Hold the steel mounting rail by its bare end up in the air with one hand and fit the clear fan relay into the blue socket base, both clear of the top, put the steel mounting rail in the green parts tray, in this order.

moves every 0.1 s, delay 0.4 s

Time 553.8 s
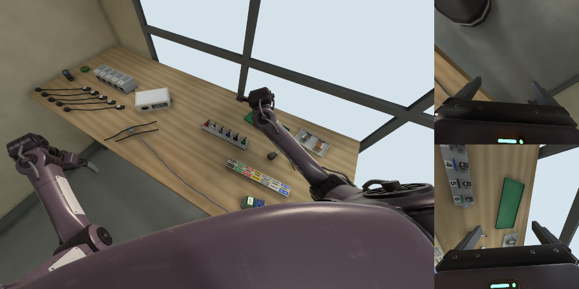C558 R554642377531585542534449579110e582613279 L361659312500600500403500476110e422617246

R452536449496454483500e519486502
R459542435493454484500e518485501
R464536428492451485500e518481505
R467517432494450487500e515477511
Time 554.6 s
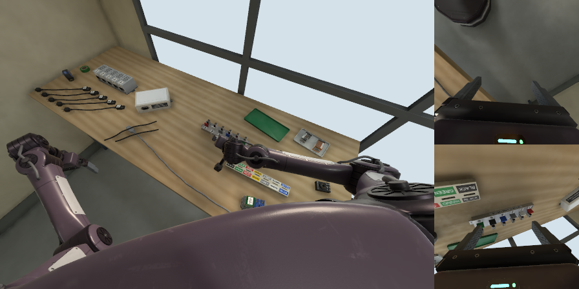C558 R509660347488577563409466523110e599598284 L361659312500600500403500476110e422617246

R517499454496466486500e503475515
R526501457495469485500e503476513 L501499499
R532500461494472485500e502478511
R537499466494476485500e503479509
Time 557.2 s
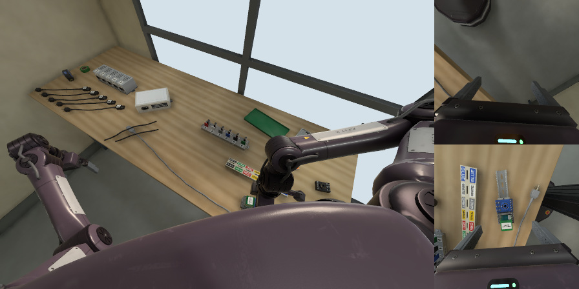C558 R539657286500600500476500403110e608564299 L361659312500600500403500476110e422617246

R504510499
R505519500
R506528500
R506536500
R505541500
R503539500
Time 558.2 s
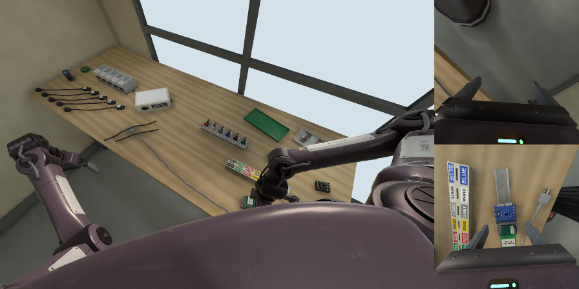C558 R542674286500600500476500403080e608570297 L361659312500600500403500476110e422617246

R500506499
hold
hold
R501499500500500500460
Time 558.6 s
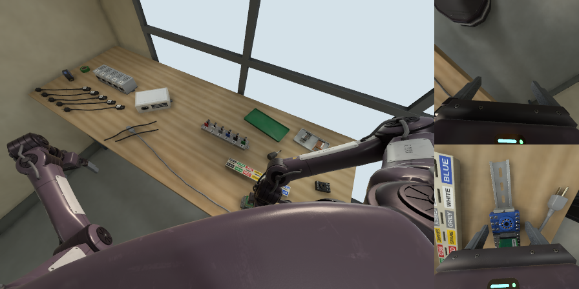C558 R542686286500600500476500403080e606575297 L361659312500600500403500476110e422617246

R501500500500500500460
R500500499500500500460
hold
R500499499
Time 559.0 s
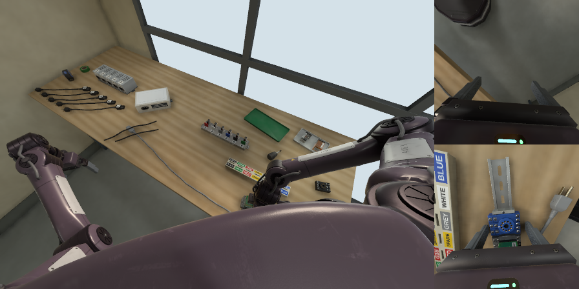C558 R542688286500600500476500403080e605575298 L361658312500600500403500476110e422617246

R501499499501500500460
R501500499501500500460
R500500499500500500490
R500500499500500500490
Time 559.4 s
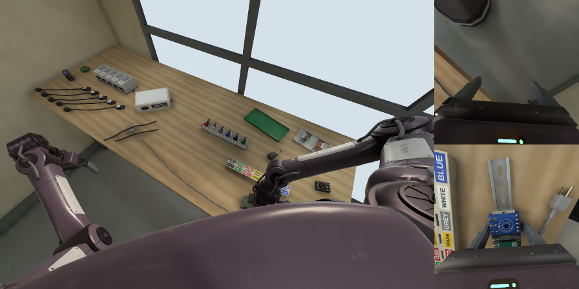C558 R542688286500600499476500403066e605575298 L361658312500600500403500476110e422617246

R500500500500500500490
hold
hold
hold
hold
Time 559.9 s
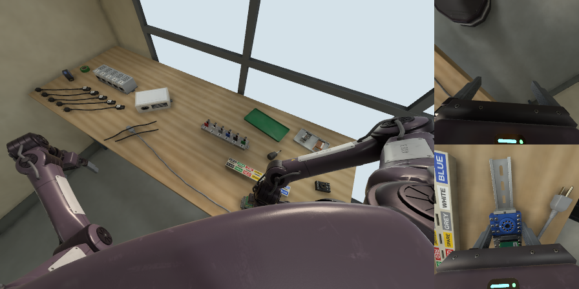C558 R542688286500600500476500403060e605576298 L361658312500600500403500476110e422617246

R500495499
R500489499
R500479499
R500469500500501500500
R501462503500505501500
R501461507500510502500
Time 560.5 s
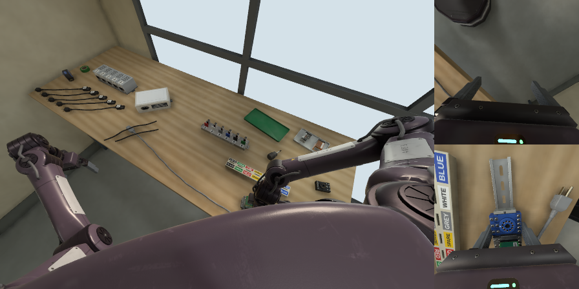C558 R542687286500600500476500403060e605575298 L361658312500600500403500476110e422617246

R500468513499517503500
R500476518499523503500
R501482522499527504500
R500485524499529505500
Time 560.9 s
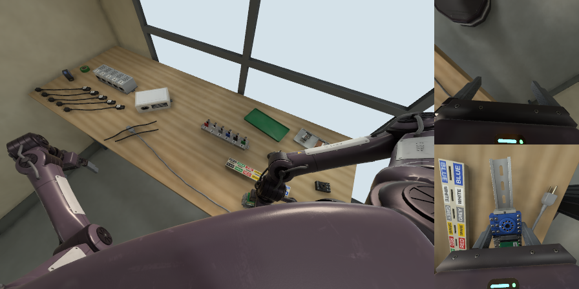C558 R542675287499600500473500404060e609570296 L361658312500600500403500476110e422617246

R500486524498530505500
R501485524498530505500
R501485525497530505500
R500486524496530505500
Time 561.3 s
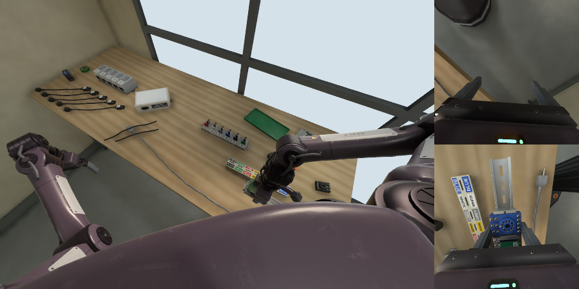C558 R542664295494600500443496418060e614563291 L361658312500600500403500476110e422617246

R500486525496530505500e501492499
R500486525496530505500
R500485524495530505500
R500485523494530505500
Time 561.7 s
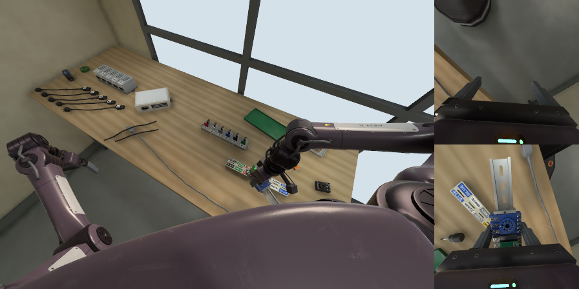C558 R542658306486599500413488453060e618560287 L361658312500600500403500476110e422617246

R501485524494530505500
R501486525493529505500
R500486525492529506500
R500485524492529506500
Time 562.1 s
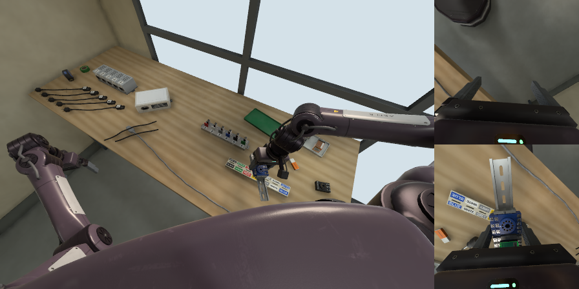C558 R542652317479598501402479499060e619557286 L361658312500600500403500476110e422617246

R500485524492529505500
R500485524491529505500
R500485524490529505500
R500485524490528505500
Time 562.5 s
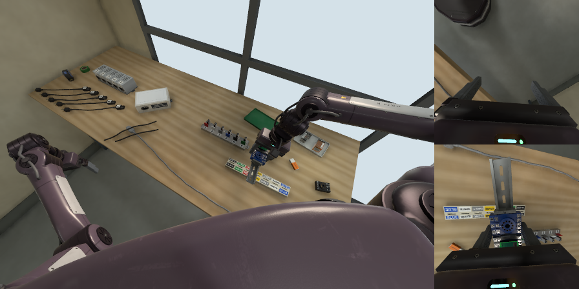C558 R543646329471596501414474545060e619556286 L361658312500600500403500476110e422617246

R500487521491524505500
R500489517492520504500
R500492512494515503500
R500494506497509502500e497498506
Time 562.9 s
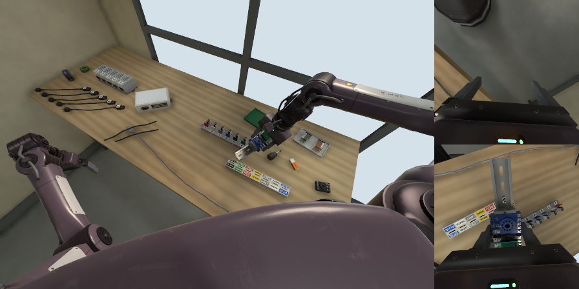C558 R543640340464593502446478581060e618556287 L361658312500600500403500476110e422617246

R500496502499504501500e498497504
hold
hold
hold
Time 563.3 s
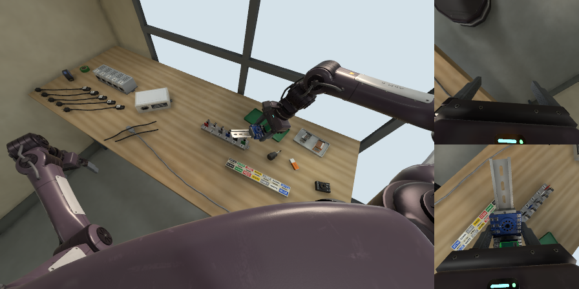C558 R543636348459591502475486596060e617556289 L361658312500600500403500476110e422617245

L500499500
L499496503501502502500
L498491509502505505500
L498485517503508507500
L499478526504512510500
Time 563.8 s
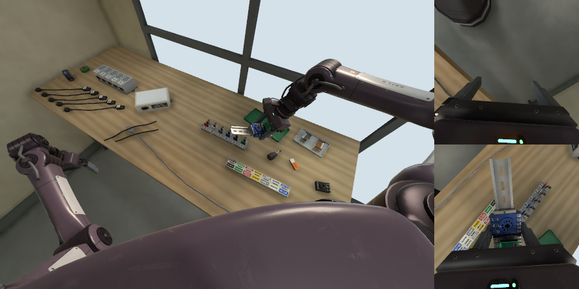C558 R543635349458591503479487597060e617555290 L361659312500600500403500476110e422617245

L501471534506516513500
L504465541507519516500
L511460546508522517500
L521456551509526519500
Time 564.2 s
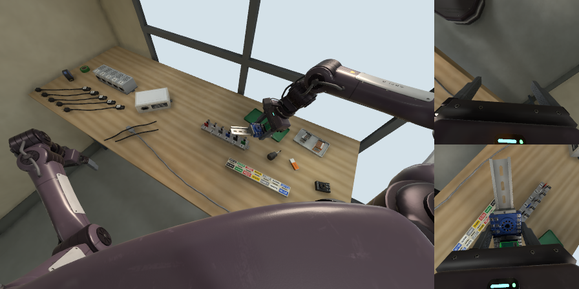C558 R543635349458591503478487597060e617555290 L360655316493600503402494483110e421616246

L533453554510530520500
L546453554510533520500e490492509
L560454551510536520500e488490509
L575459544509539520500e488490508
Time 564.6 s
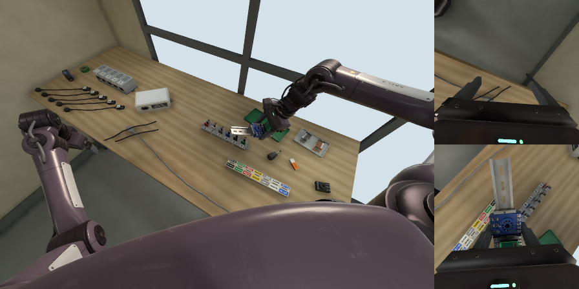C558 R543635349458591503478487597060e617555290 L363640334473595517405471509110e418614248

L587467535508541519500e488490507
L593472528508543518500e487488508
L586478523510542514500e485487507
L575487518510540509500e486488505
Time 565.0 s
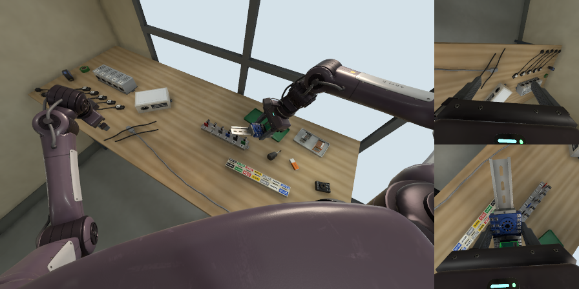C558 R543635349458591503478487597060e617555289 L383620359461579547433441545110e414611251

L569493510510538505500e488489504
L567497501509537503500e488490503
L565500492508537503500e489490503
L563502483507536502500e489489502
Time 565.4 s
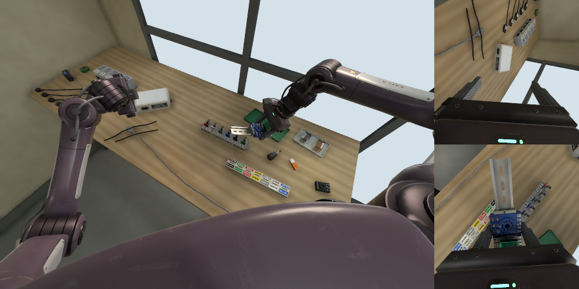C558 R542635349458591503478487597060e616555289 L422607373481563576488422561110e407606253

L558504475506534501500e489489502
L551507470504533500500e490490502
L544508466503531498500e492490502
L537507463502528497500e492490501
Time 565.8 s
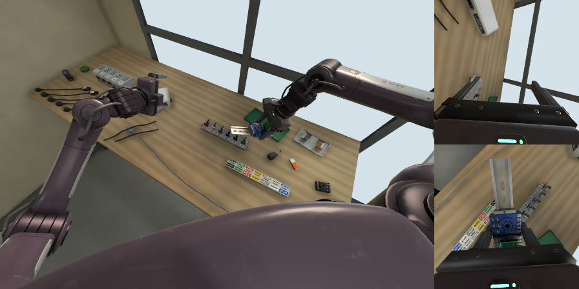C558 R543635349458591503478487597060e617555289 L452606374523552582526415546110e402601254

L531506462502525497500e492491501
L524506463501522497500e493492501
L519505466501520496500e495493502
L514504469500517496500e496494501
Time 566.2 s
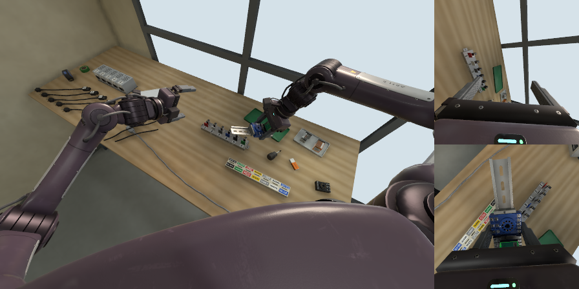C558 R542635349458591503478487597060e616555289 L476610362560548565544413523110e397597254

L510502473500513497500e497495502
L507501478500511497500e497496502
L504501483499508498500e499497502
L502500489499505499500e500498502
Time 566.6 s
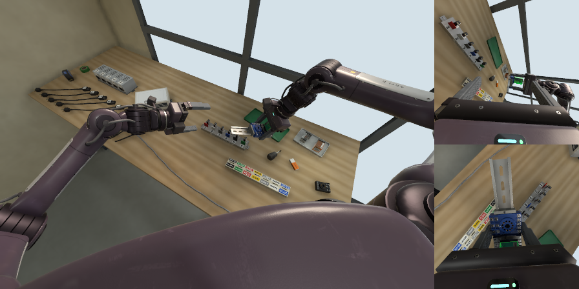C558 R542635349458591503478487597060e616555289 L488613346580543541545411505110e394594254

L501499494
hold
hold
hold
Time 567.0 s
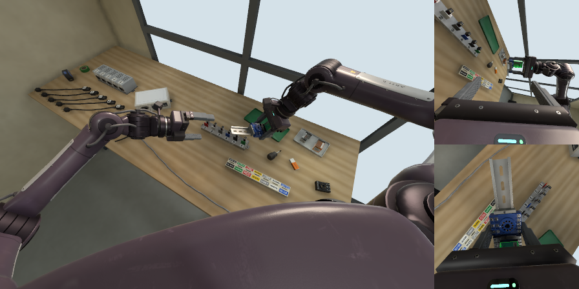C558 R543635349458591503478487597060e616555289 L492614337588540526542409498110e392592254

hold
hold
L498499498
L498499497
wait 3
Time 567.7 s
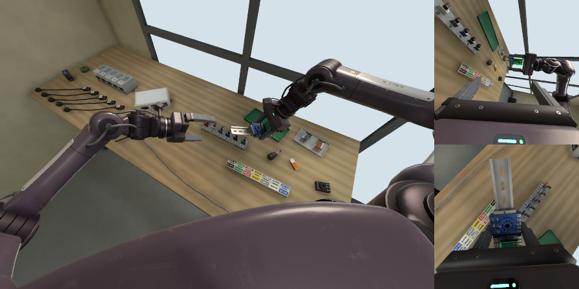C558 R543635349458591503478487597060e616555289 L492614336588540524542409498110e392592254

L504501500500500500460
L510504501500500500460
L518507504501500500460
L524510505501500500460
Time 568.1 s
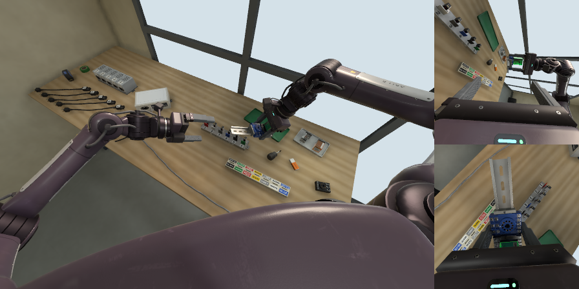C558 R543635349458591503478487597060e616555290 L492614335588540525542409498110e392592253

L527511506500500500460
L526511506500500499460
L519508504500500500472
L512505501
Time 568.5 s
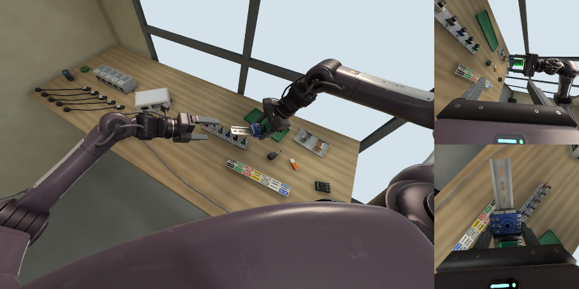C558 R543635349458591503478487597060e617555290 L498617337588540525542409497084e395593256

R499498498
L500500499
hold
hold
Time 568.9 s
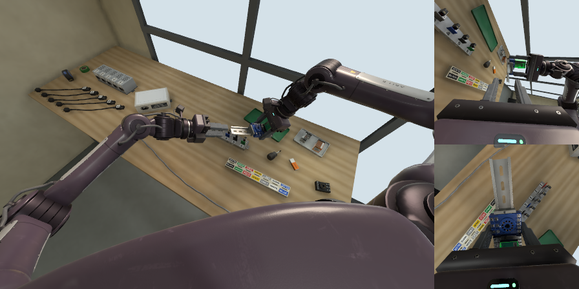C558 R542635349458591503478487597060e616555289 L508621340588540524542409497035e402596261

hold
L502500499500500500487
L505501499
L510504501
L516507503
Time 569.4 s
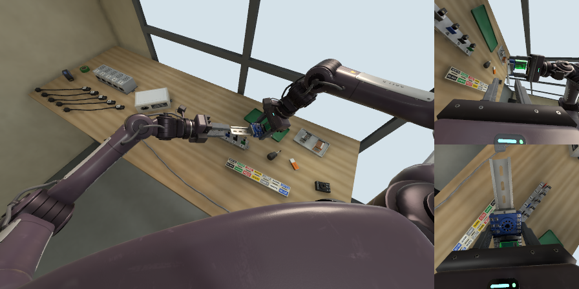C558 R542635349458591503478487597060e616555289 L509622340588540524542409498035e403597262

L523510505
L526512506
L527512506
L524510505
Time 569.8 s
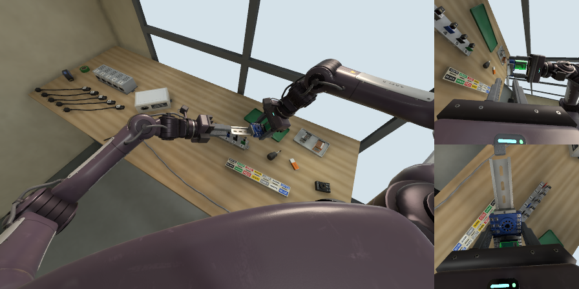C558 R543635349458591503478487597060e616555289 L512623341588540524542409498022e405597263

L519508503
L514506502
L508503501
L503501500
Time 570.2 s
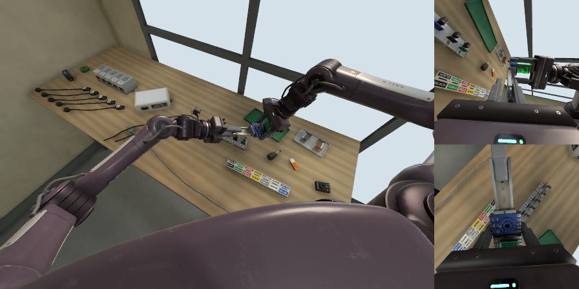C558 R542635349458591503478487597060e616555289 L523628344588540524542409498022e414599268

hold
hold
hold
hold
